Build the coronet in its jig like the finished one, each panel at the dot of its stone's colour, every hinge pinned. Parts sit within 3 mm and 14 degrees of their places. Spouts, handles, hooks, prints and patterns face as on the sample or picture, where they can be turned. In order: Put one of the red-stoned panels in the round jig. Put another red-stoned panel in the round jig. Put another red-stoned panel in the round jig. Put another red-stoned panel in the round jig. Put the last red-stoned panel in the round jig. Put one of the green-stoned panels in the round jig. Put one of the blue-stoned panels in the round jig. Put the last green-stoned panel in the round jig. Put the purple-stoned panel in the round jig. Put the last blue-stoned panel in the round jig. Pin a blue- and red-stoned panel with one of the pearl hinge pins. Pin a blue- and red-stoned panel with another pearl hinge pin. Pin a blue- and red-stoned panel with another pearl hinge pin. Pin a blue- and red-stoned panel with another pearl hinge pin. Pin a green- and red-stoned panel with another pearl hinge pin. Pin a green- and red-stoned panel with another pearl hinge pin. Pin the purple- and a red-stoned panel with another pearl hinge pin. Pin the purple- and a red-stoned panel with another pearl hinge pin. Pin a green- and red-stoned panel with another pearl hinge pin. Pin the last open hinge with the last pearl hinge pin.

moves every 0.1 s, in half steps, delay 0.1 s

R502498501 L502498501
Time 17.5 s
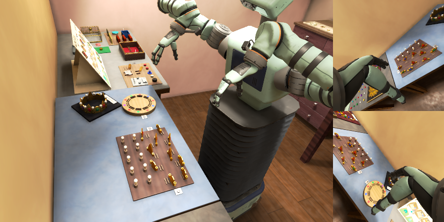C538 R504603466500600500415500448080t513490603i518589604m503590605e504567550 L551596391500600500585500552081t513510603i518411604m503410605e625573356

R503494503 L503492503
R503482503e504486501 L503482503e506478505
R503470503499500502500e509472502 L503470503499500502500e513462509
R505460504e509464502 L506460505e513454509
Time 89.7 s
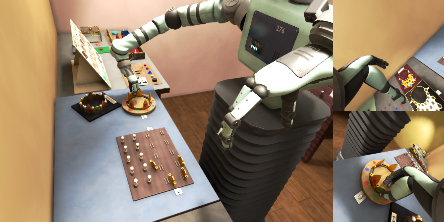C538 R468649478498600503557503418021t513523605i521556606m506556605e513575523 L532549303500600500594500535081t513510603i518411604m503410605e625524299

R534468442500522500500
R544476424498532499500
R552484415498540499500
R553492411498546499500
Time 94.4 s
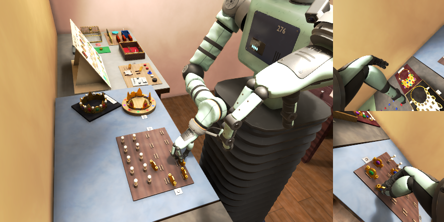C538 R521655382500600500408500461000t512531605i520543606m505546605e534617466 L532549303500600500594500535081t513510603i518411604m503410605e625524299

R500480503
R498462509500502500500e498500499
R491450529500506500500e501504514
R483446554500510500500e508510531
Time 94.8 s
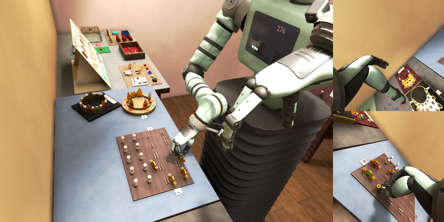C538 R520648385500600500407500462000t512531605i520542606m505546605e534617468 L532549303500600500594500535081t513510603i518411604m503410605e625524299

R472456579500516500500e512514550
R466470595500522500500e516514564
R461482604502526501500e519512569
R461492606502528501500e521510571
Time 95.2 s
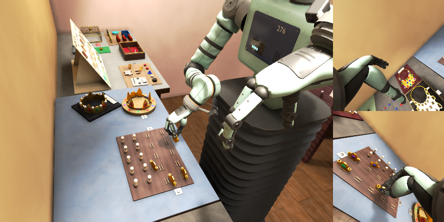C538 R513641404500600499403500477000t512531605i520542606m505546605e538620481 L532549303500600500594500535081t513510603i518411604m503410605e625524299

R461496606502528501500e523506572
R461498604502530501500e522502569
R461500604502532501500e522498566
R461500606502530501500e522494566
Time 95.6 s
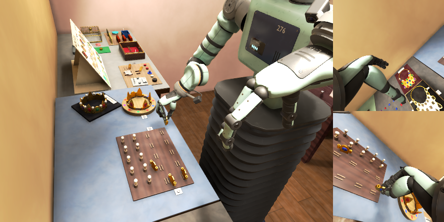C538 R504641426500600500400500499000t512531605i520542606m505546605e542620497 L532549303500600500594500535081t513510603i518411604m503410605e625524299

R461498606502530501500e521490568
R461500606502530501500e516484567
R461502606502526501500e515478568
R462504602500522500500e512472569
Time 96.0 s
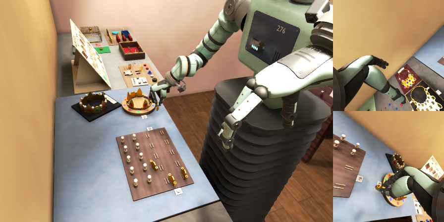C538 R496642449499600500402499520000t512531605i520542606m505546605e546616512 L532549303500600500594500535081t513510603i518411604m503410605e625524299

R469508589500518500500e509468560
R476512571502514501500e507470551
R485518545502508501500t503510497i500499499
R493522520
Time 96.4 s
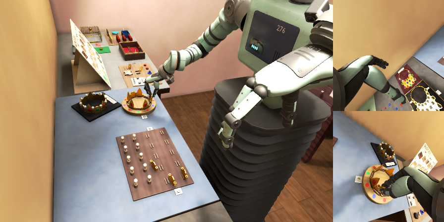C538 R490645464499600500405499530000t512531605i520542606m505546605e548610523 L532549303500600500594500535081t513510603i518411604m503410605e625524299

R498514506
hold
hold
hold
hold
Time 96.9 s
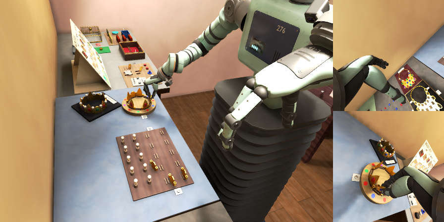C538 R490647465499600500405499530000t512531605i520542606m505546605e548610524 L532549303500600500594500535081t513510603i518411604m503410605e625524299

R502496501500510494500
R502496501499520489500
R500498500498524487500
R498498499498522487500
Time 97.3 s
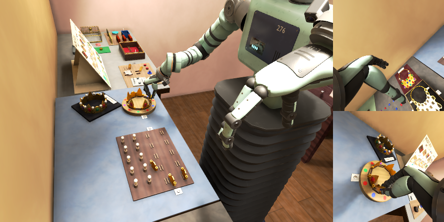C538 R490647465506600499409506541000t512531605i520542606m505546605e549614518 L532549303500600500594500535081t513510603i518411604m503410605e625524299

R500498500499514492500
hold
hold
hold
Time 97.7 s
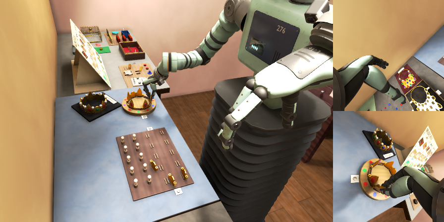C538 R490647465510600498412509547000t512531605i520542606m505546605e550617514 L532549303500600500594500535081t513510603i518411604m503410605e625524299

hold
hold
R500500503
R500504506
R500508506
